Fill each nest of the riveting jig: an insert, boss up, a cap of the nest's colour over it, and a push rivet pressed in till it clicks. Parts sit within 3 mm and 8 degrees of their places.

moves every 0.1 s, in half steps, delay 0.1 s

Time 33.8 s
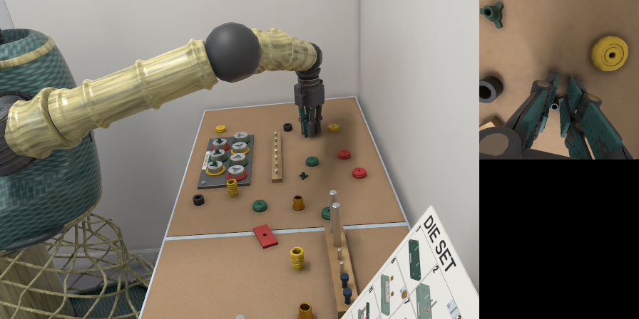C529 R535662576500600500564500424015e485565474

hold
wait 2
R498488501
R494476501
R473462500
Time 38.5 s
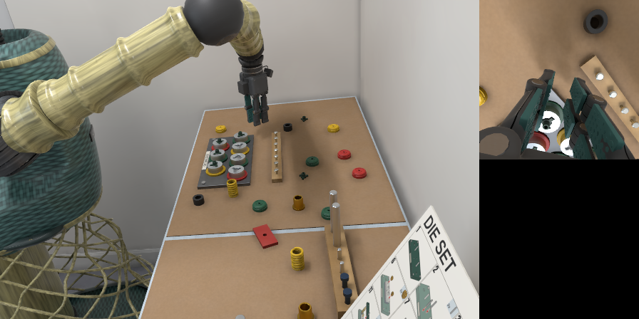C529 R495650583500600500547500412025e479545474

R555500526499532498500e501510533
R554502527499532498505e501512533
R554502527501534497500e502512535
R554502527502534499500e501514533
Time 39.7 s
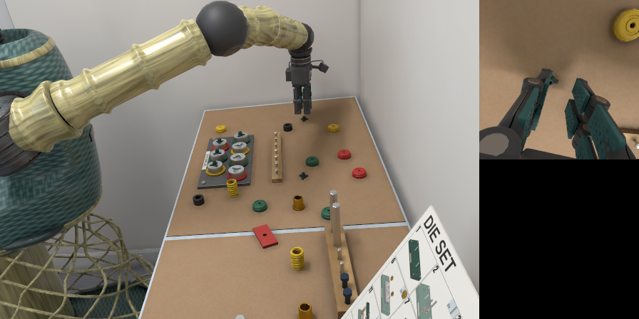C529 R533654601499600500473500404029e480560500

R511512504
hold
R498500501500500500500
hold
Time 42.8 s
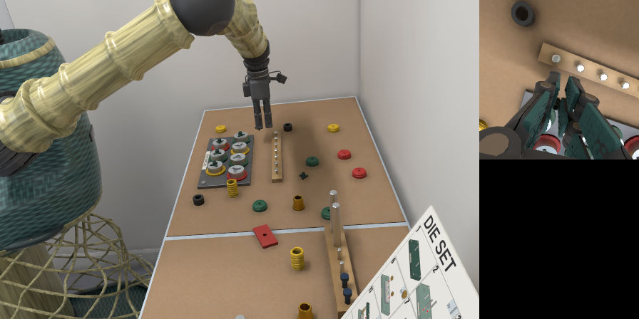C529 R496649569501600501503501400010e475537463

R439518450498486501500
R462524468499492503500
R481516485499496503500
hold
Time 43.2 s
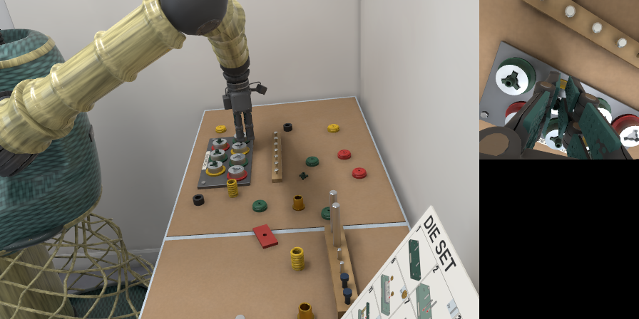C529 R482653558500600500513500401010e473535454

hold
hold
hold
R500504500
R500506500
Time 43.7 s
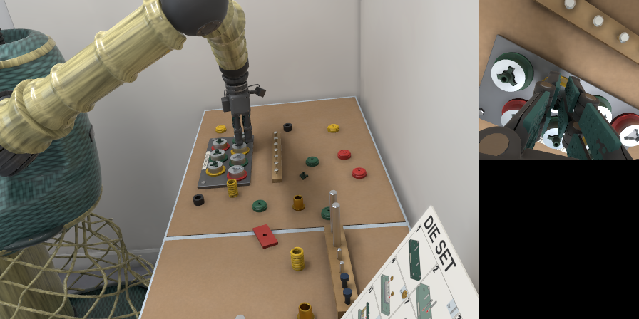C529 R482653557500600500514500401010e473535454

R501508502
R500510500
R500512500
R500508500
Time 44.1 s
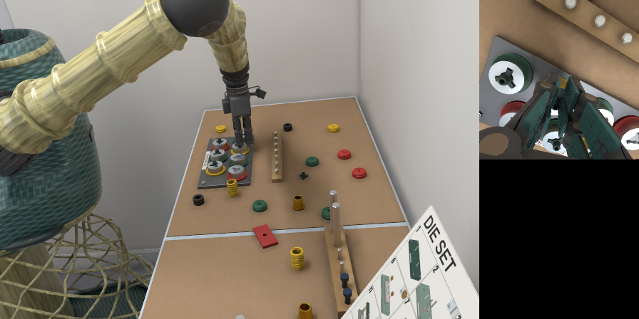C529 R482655557500600500514500401010e474536455

hold
hold
R500500500
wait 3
R500500500500500500510
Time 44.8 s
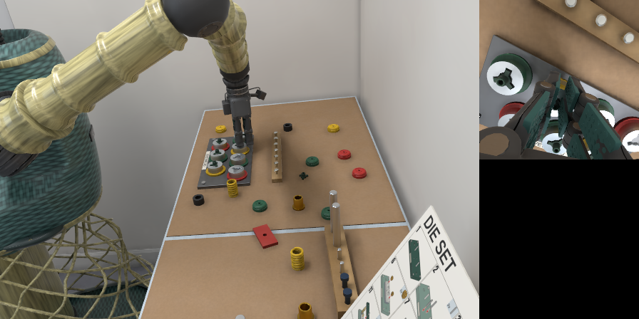C529 R482656557500600500514500401010e474536455

R500500500500500500508
hold
hold
hold
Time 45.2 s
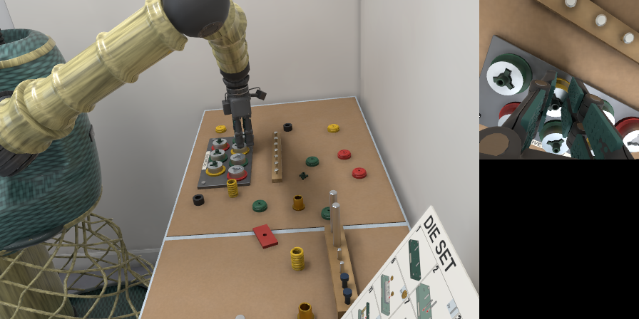C529 R482656557500600500514500401018e474536455

R500492500
R501482497
R520476481500490500500
R543476461500480500505e496508446
R557484445500472500500e498518434
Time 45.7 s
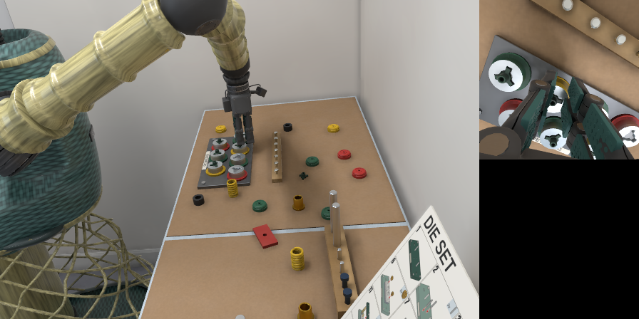C529 R484652555500600500517500401018e473535452

R562492440500468500504e498524434
R559496444500466500500e498524441
R557500447499466498503e498524447
R557502447499468498500e498524452
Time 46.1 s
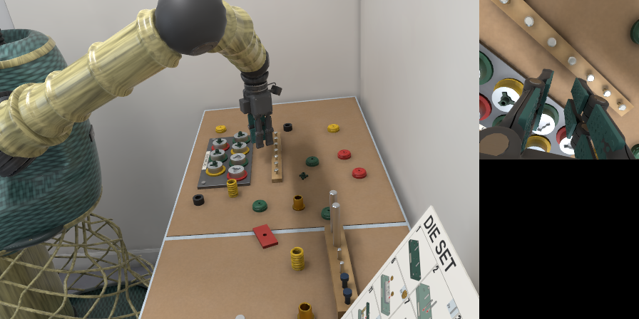C529 R497650543499600500539501408027e473539438

R557504447500468500500e497526454
R557506447500466500500e497526457
R558508447499466498500e496524460
R559514444499468498500e497528462
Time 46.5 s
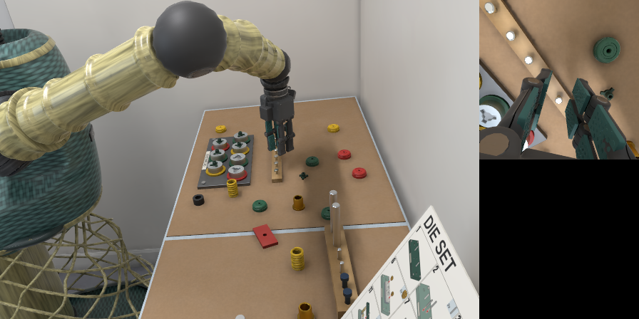C529 R509651530499600500562501421030e472545427

R557520445499468498500e498532465
R546526457500476500500
R530526474500484500500
R514516488499492498500
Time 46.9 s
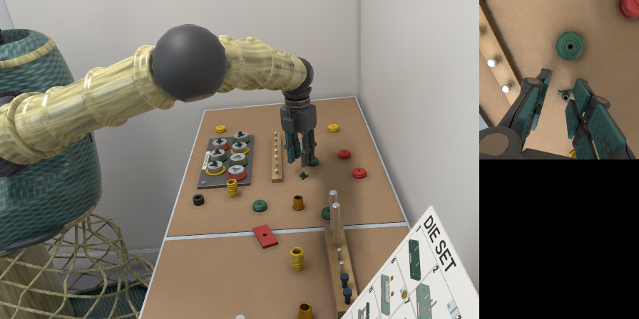C529 R521655519499600500578501437030e472552420

R503506496
hold
hold
R499512503500500500488
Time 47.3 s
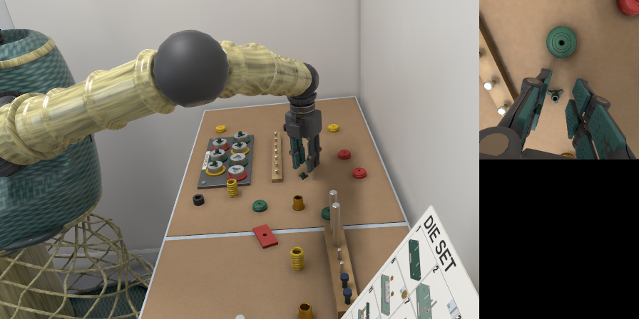C529 R523657517500600500580500440030e472553419

R499524503
R501526502
R500518500
R498508501
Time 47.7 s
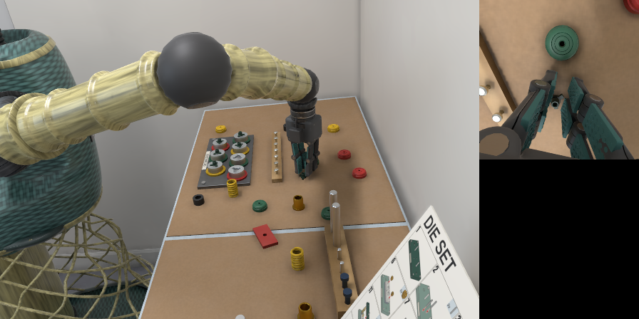C529 R523662517500600500580500440018e473555420

R498502501
R500502500500500500482
Re502510495
hold
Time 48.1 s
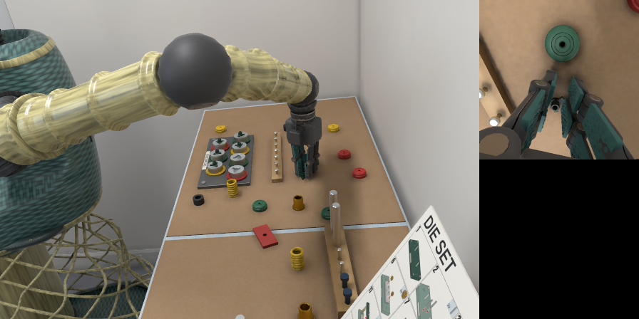C529 R523663517500600500580500440018e473555421

hold
hold
hold
R498490501
R496476502500502500500
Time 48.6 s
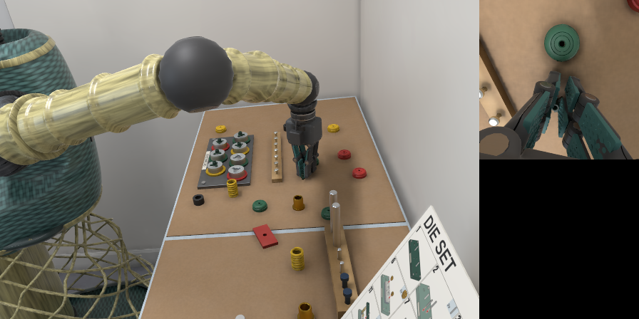C529 R523663517500600500580500440010e473556420

R483462511500512500500
R465458520500524500500
R452464524500532500500e489468505
R448474526500536500500e492474506
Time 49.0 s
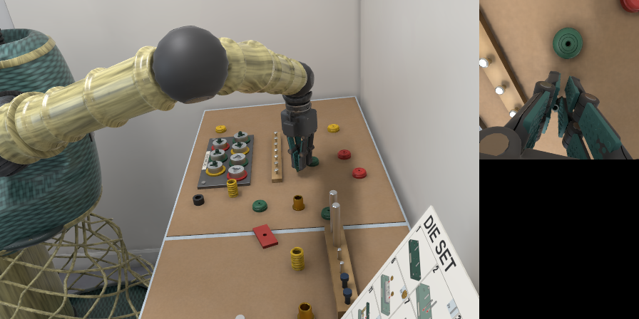C529 R519656519500600500574500433010e471551420

R448482526500536500500
R448486526499536503500
R448488526499536503500
R450490525500536500500e495476516
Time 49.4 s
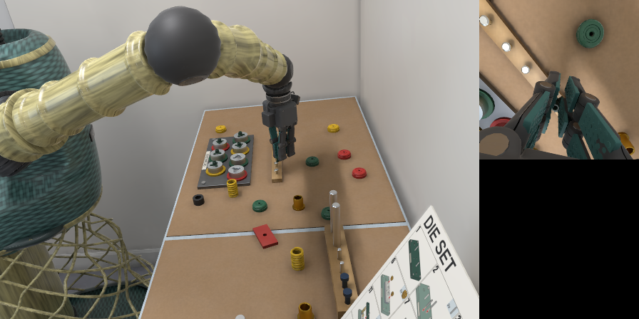C529 R508651525500600500552500415010e470544423

R452492524500536500500e496478515
R450494525501536502500e496476520
R448496526501536502500e496476524
R446498527500536500500e495476527
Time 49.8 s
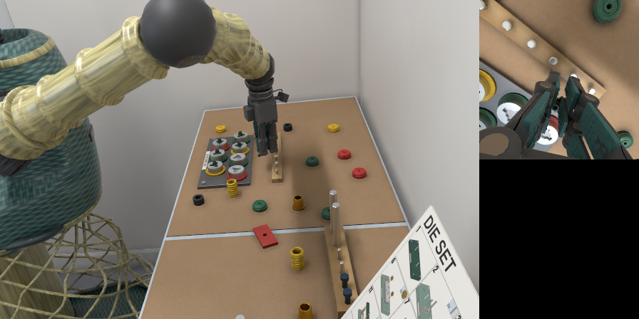C529 R497650531500600500527500404010e469538427

R443504528500536500500e498476532
R444508528500536500500e500478536
R457516521500528500500
R471522514501518502500
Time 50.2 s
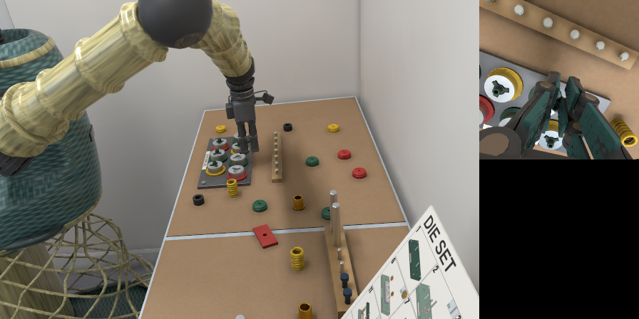C529 R485650537501600500499500400010e468533434

R486516507501510502500
hold
hold
hold
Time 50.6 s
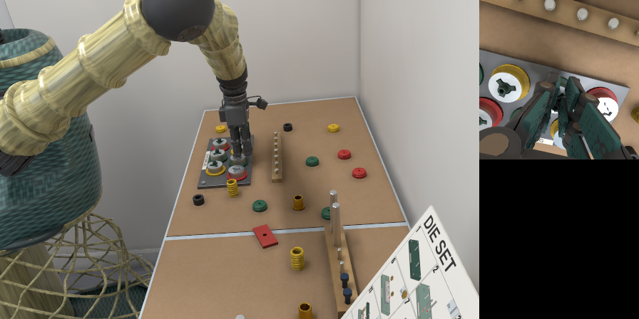C529 R481654539500600500490500401010e469532438

hold
R500502500
R500504500
R500508500
R501510502
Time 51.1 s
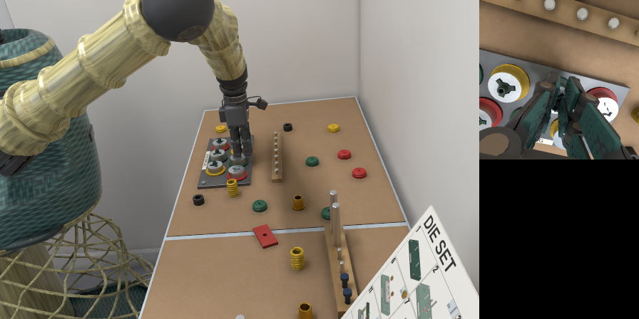C529 R481654538500600500490500401010e469532438

R499510503
R498506501
R498506501
hold
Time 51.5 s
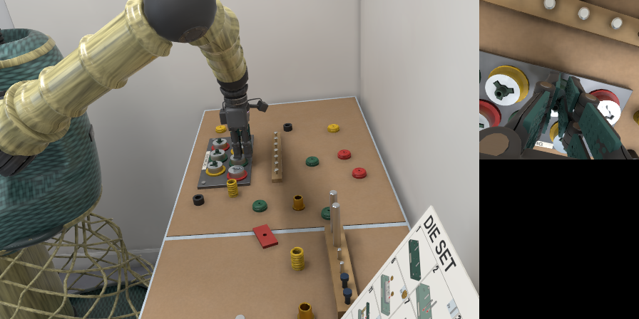C529 R481655539500600500490500401010e469533438

hold
R500500500
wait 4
R500500500500500500510
R500500500500500500508
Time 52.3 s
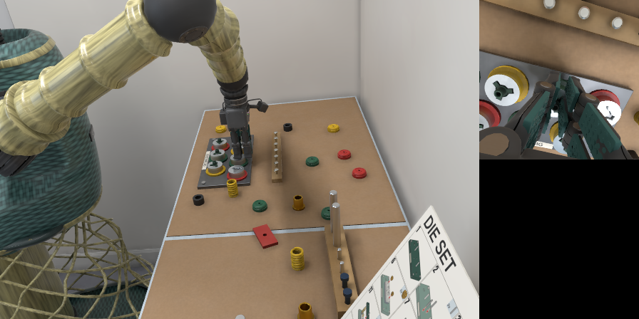C529 R481656539500600500490500401010e469533438

hold
hold
R499494503
R498486501
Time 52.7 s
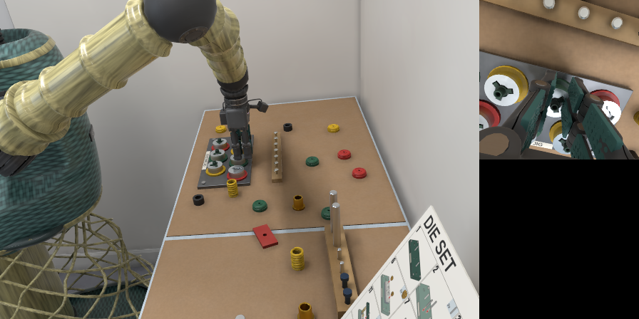C529 R481656538500600500490500401018e469533438

R512476492
R538468477
R564468462e489508452
R578478450e491518446
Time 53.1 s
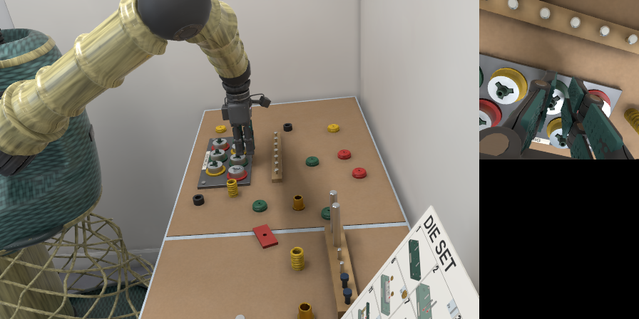C529 R484651536500600500490500401018e467531435

R585486442500498500503e492520448
R586490440e492520453
R583492437499500498503e493520454
R578494432499500498500e492520457
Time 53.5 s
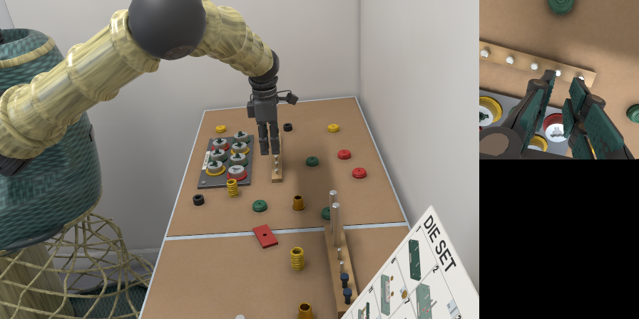C529 R503647524500600501491501400021e466536423

R575496430499498498500e490520458
R573496426e490524458
R569496423499498498503e489522461
R566498421e489520463
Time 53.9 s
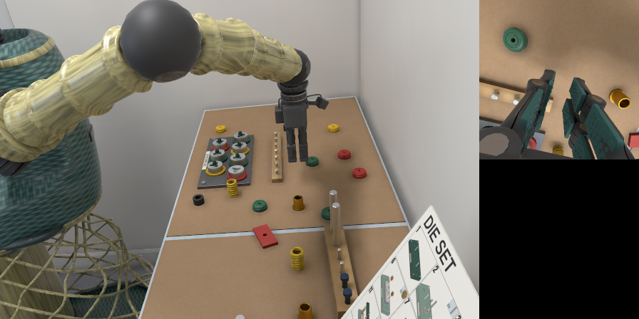C529 R520646508500600501492501400022e464541413

R562500418e488520461
R558500415498498501500e488520461
R555502413500498500503e486520462
R549502409e483520461
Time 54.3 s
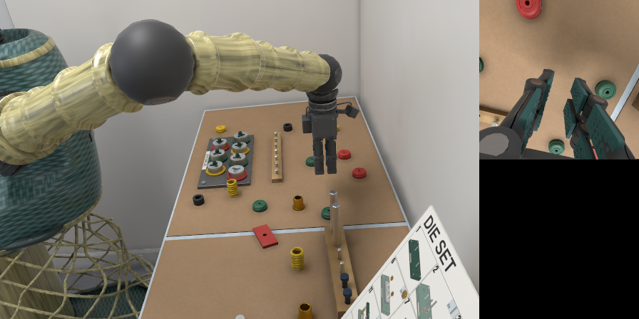C529 R534646489500600500493500400025e461546404

R543502407e482520460
R541502406497498499500e481518462
R535506404e481522462
R530506403e478522460
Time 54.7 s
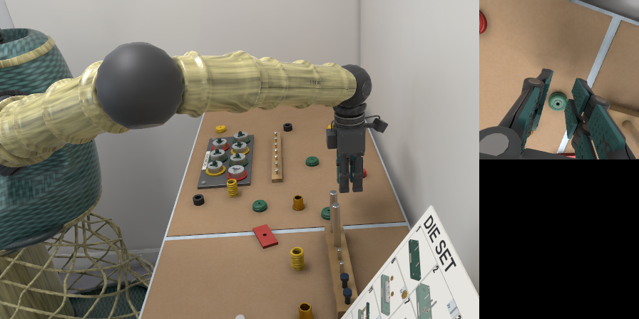C529 R544646468500600501494501400028e457550395

R526506400499498498500e475520459
R522506400e473520460
R516508401e474520461
R512508398e472518462
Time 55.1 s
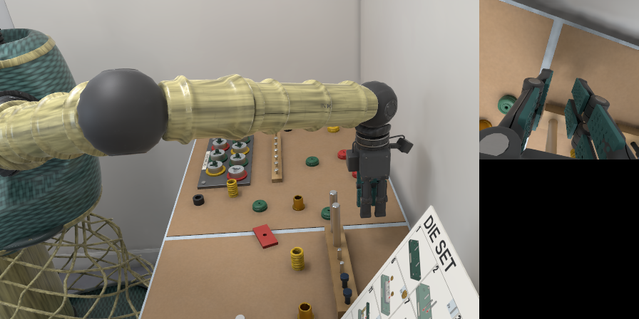C529 R550648445500600501495501400028e452555386

R509510397e472522462
R504512400500498500500
R499516400
R498520401
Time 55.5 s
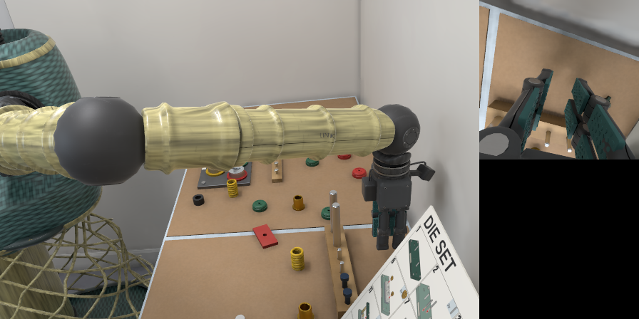C529 R552651422500600501496501400028e445560377

R496522415497498499500e477524471
R497526439
R497522466
R498508487
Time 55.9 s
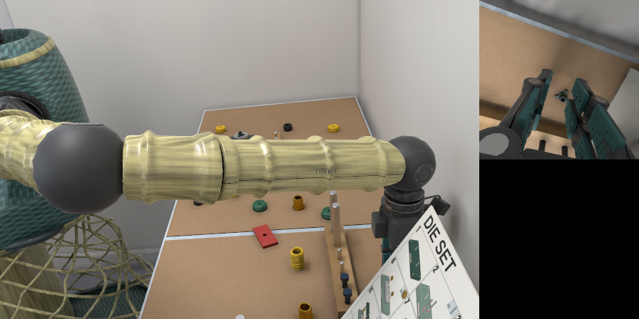C529 R551656404500600501497501400028e440565371

hold
hold
hold
hold
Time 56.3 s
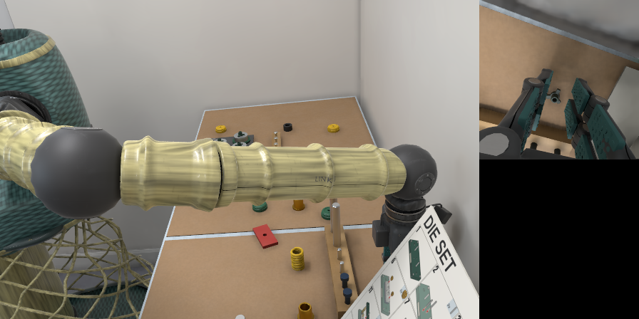C529 R551657402500600500497500400028e440566371

R498514501500500500489
R496524502
R496524502
R498518501
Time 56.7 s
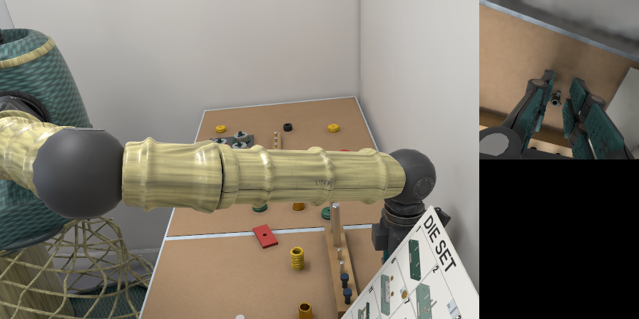C529 R550660402500600500497500400022e440566371

R498510501
hold
R498500501500500500491
R498500501500500500491
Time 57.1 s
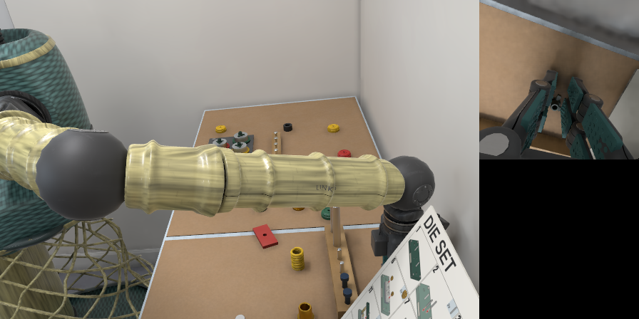C529 R550663402500600500497500400017e441567371

R501500502500500500487
hold
hold
R498500501
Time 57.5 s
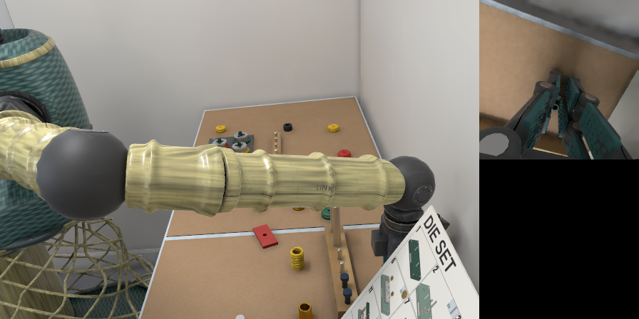C529 R550663402500600500497500400010e441567371

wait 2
R500488500
R501476506
R502458530500498500500e499490503
R502450559500494500500
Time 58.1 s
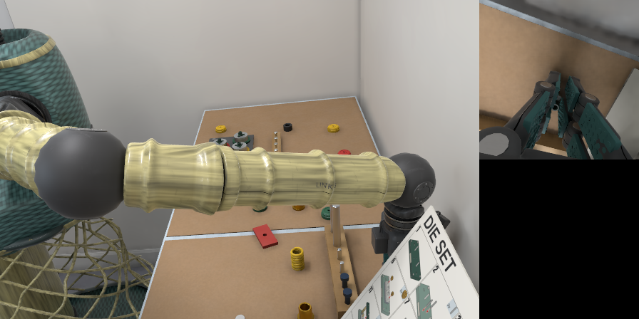C529 R550661402500600500497500400010e440566371

R501454584500492500500
R498464599500492500500
R494472606500492500500e525476532
R492476605500490500500e524482531
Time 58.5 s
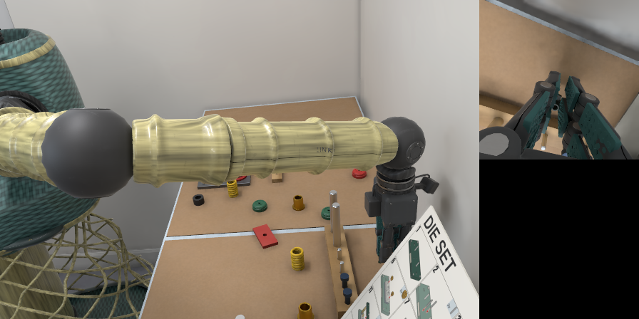C529 R551651419500600500502500400010e444560376

R489482604500490500500e525482532
R483484605500490500500e524478535
R476484605501490502500e521478534
R472484605503490501500e521478534
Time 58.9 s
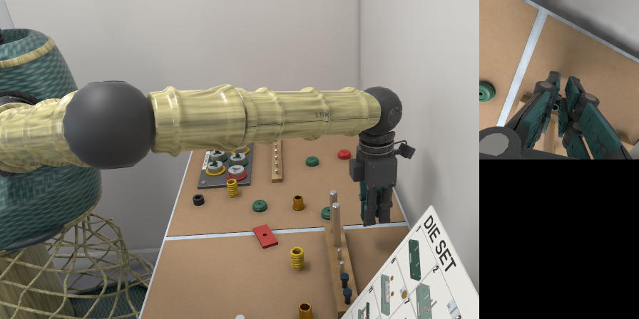C529 R548647442500600499510499400010e449556383

R467488601502488499500e520482530
R461490597500488500500e518482531
R454492596501488502500e516480532
R451492596503488501500e515480530
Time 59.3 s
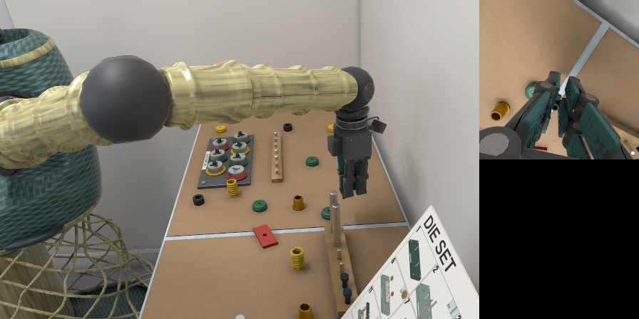C529 R541644465501600499518499402010e454551391

R445494592502490499500e514482529
R439496588500490500500e512480530
R433498582501488502500e512482530
R430498579501488502500e510480529
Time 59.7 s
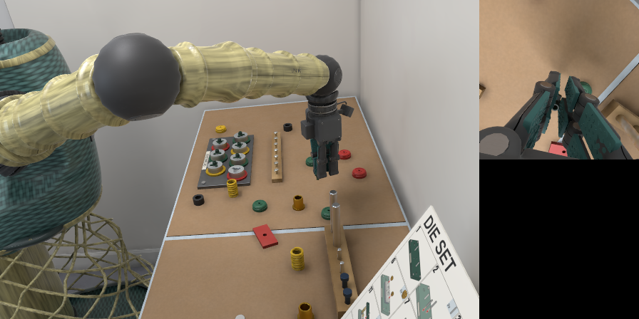C529 R529643485501600500526499404010e457546398

R425500575501488502500e510482529
R422502572501490502500e509484527
R417506568500490500500e509484527
R414508565500490500500e510484529
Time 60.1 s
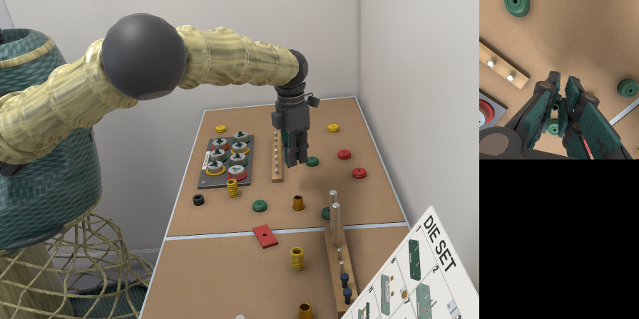C529 R513643502500600500535500406010e459542405

R412510561501490502500e511484530
R411512555501490502500e511486530
R409520552501490502500e512490534
R415526544501492502500e515494535
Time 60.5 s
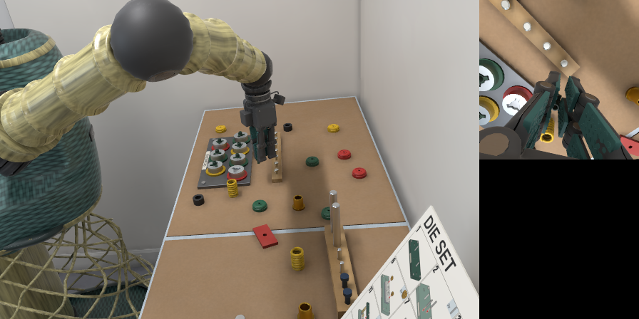C529 R494646516501600500542499409010e462538412

R437532531501494502500
R461532517
R483522506
hold
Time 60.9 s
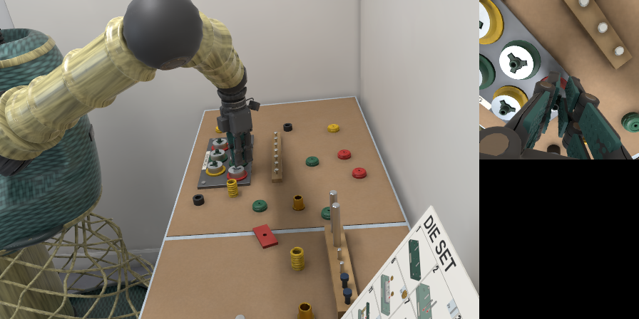C529 R479653523500600500546500411010e465537419

hold
R501498502
hold
hold
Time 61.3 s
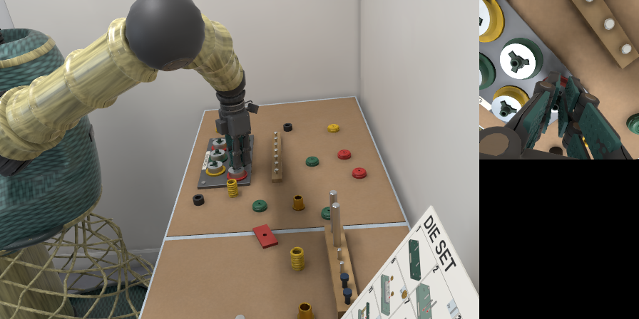C529 R479653523500600500546500411010e465538420

R500500500
R500504500
R500508500
R500510500
R501510502
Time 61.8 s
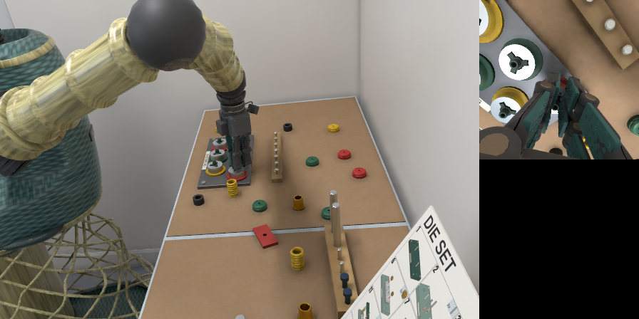C529 R479654523500600500546500411010e466538420

R499508503
hold
hold
R500500500
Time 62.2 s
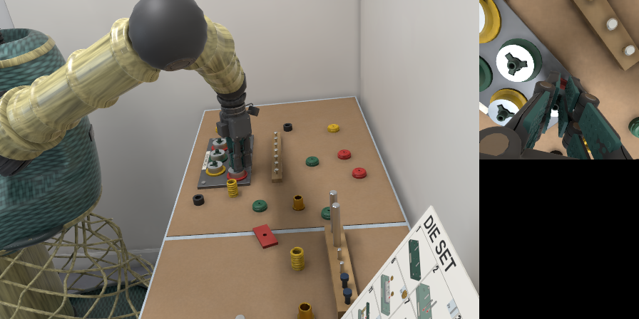C529 R479656523500600500546500411010e466538421

hold
hold
hold
R501500502500500500510
R501500502500500500508
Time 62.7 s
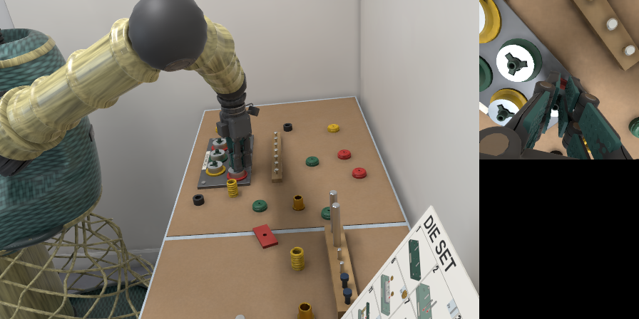C529 R479656523500600500546500411010e466538420

hold
hold
hold
R498492501
